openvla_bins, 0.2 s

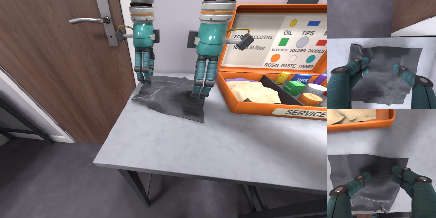R 99 -63 315, 0 74 68, -14 67 -73, 47, tips 0 -33 145, 12 31 146, -12 32 146. L -53 -118 384, 0 75 67, 18 -66 73, 48, tips 0 33 146, 12 -32 147, -12 -32 147. Base. Head 8 42. Camera 227, 0 -74 -67

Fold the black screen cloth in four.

129 114 137 128 132 131 95 128 128 128 128 128 128 128 128 128 128 124 126 128 128 128 97 128 128 128 128 128 128 128 128 128 128 128 128 128 128
